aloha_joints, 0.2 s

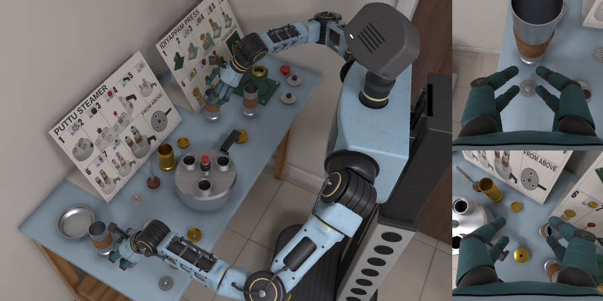R joints 45 61 -48 125 53 -75 128, 509 -201 962, 53 17 -83, 29 -96 -1, 65, tips 19 -41 131, 19 41 131, -19 41 131, -19 -41 131. L joints 33 48 -36 81 49 -54 100, 623 344 828, 58 -9 -81, -15 -99 0, 26, tips 19 20 131, 19 -22 131, -19 -22 131, -19 22 131. Torso joints 694. Base. Camera 187 820 2022, 16 -59 -79, -96 -26 0
[0.572, 0.831, -0.632, 1.422, 0.863, -0.935, 1.746, 0.23, 0.019, 0.020, 0.131, 0.019, -0.022, 0.131, -0.019, -0.022, 0.131, -0.019, 0.022, 0.131, 0.794, 1.060, -0.840, 2.173, 0.932, -1.306, 2.237, 0.58, 0.019, -0.041, 0.131, 0.019, 0.041, 0.131, -0.019, 0.041, 0.131, -0.019, -0.041, 0.131, 0.694, 0.000, 0.000, 0.000]

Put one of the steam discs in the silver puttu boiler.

[0.571, 0.831, -0.632, 1.422, 0.861, -0.934, 1.748, 0.25, 0.019, 0.022, 0.131, 0.019, -0.022, 0.131, -0.019, -0.022, 0.131, -0.019, 0.022, 0.131, 0.788, 1.064, -0.839, 2.173, 0.922, -1.297, 2.242, 0.58, 0.019, -0.041, 0.131, 0.019, 0.041, 0.131, -0.019, 0.041, 0.131, -0.019, -0.041, 0.131, 0.694, 0.000, 0.000, 0.000]
